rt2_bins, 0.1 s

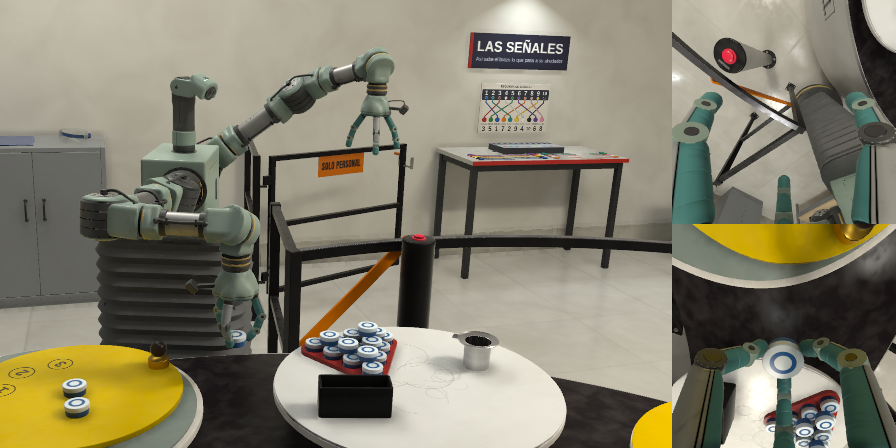R 236 -614 199, 0 0 -100, 26 97 0, 40, tips 0 -29 146, 24 14 146, -24 14 146. L 560 102 500, 0 0 -100, 0 -100 0, 142, tips 0 82 147, 71 -41 147, -71 -41 147. Base. Camera 394 -2067 837, 3 97 -26, 100 -2 4

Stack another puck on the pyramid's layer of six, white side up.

0 146 135 128 128 128 128 210 128 128 128 128 128 128 128 128 128 128 128 128 128 128 128 0 128 128 128 128 128 128 128 128 128 128 128 128
